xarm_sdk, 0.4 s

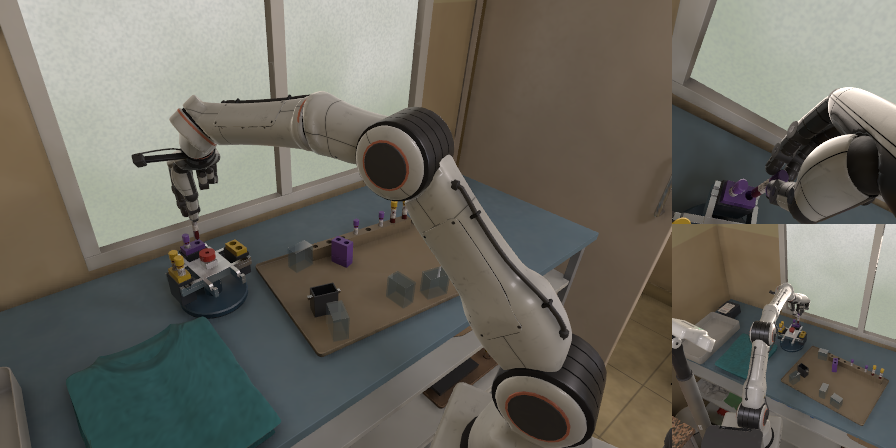R 846 -129 207, 5 -4 -100, 86 -51 6, 5, tips 21 52 176, 34 77 178, 9 80 177, -14 60 80, -31 59 72. Base. Camera 121 467 709, 42 -74 -52, -87 -50 1
arm.set_servo_cartesian([845.9, -129.1, 207.2, 176.3, 0.4, 59.0])
arm.set_gripper_position(31)
arm.move_thumb(21.2, 52.4, 176.1)
arm.move_index(33.7, 77.1, 177.9)
arm.move_middle(8.6, 80.1, 177.3)
arm.move_ring(-14.2, 60.2, 79.6)
arm.move_little(-31.0, 59.2, 72.3)
base.move(0.0, 0.0, 0.0)

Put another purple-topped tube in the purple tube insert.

arm.set_servo_cartesian([846.1, -127.2, 197.2, 176.0, 0.4, 58.9])
arm.set_gripper_position(0)
arm.move_thumb(22.2, 62.7, 173.0)
arm.move_index(32.2, 72.8, 176.6)
arm.move_middle(8.5, 75.5, 175.4)
arm.move_ring(-14.4, 60.6, 79.2)
arm.move_little(-30.5, 59.1, 72.3)
base.move(0.1, 0.0, 0.0)
